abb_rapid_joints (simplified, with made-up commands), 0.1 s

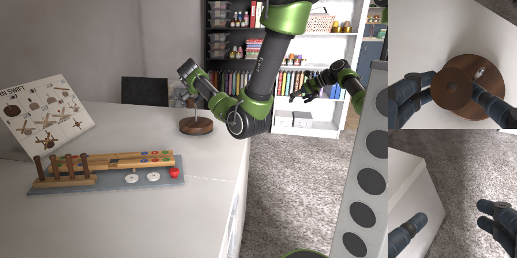R joints 31 -16 126 51 -82 63, 482 -330 146, 68 -18 -71, -26 -97 0, 59, tips 0 -39 145, 12 37 146, -12 37 146. L joints 2 12 101 45 -79 72, 673 159 165, 68 -4 -73, -7 -100 -1, 35, tips 0 25 145, 12 -26 146, -12 -27 147. Torso joints 588. Base. Camera -390 728 511, 81 -45 -37, -49 -87 -1
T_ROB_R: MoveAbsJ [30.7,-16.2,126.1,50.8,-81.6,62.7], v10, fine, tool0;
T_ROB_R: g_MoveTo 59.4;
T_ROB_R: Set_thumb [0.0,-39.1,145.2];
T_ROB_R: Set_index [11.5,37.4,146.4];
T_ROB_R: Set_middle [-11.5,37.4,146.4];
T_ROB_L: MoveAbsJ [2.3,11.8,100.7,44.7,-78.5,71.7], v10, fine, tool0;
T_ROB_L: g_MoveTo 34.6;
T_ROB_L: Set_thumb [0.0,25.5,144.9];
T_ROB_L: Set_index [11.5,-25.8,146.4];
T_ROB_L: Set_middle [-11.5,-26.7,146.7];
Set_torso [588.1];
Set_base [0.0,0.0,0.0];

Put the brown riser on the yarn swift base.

T_ROB_R: MoveAbsJ [30.8,-16.3,126.1,50.9,-81.7,62.6], v10, fine, tool0;
T_ROB_R: g_MoveTo 60.1;
T_ROB_R: Set_thumb [0.0,-39.4,145.0];
T_ROB_R: Set_index [11.5,37.8,146.4];
T_ROB_R: Set_middle [-11.5,37.8,146.4];
T_ROB_L: MoveAbsJ [1.1,12.9,98.9,45.3,-78.0,71.0], v150, fine, tool0;
T_ROB_L: g_MoveTo 20.0;
T_ROB_L: Set_thumb [0.0,15.3,142.6];
T_ROB_L: Set_index [11.5,-18.1,144.6];
T_ROB_L: Set_middle [-11.5,-17.5,144.7];
Set_base [0.1,0.0,0.0];
